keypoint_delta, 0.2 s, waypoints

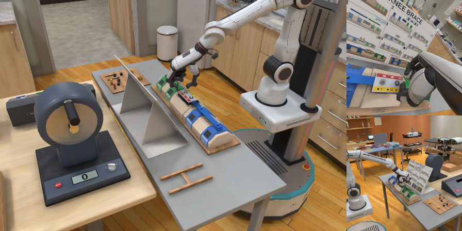R 55 718 1213, -1 100 -1, -100 -1 -8, 18, tips 24 39 155, 24 95 157, 9 61 105, -14 57 93, -30 56 84. Base. Camera 825, 1 59 81, 100 -2 0

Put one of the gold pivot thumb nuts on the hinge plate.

R465502528505501502496501497t500500500i500500500m500500499r500500500l501500500 B500500500
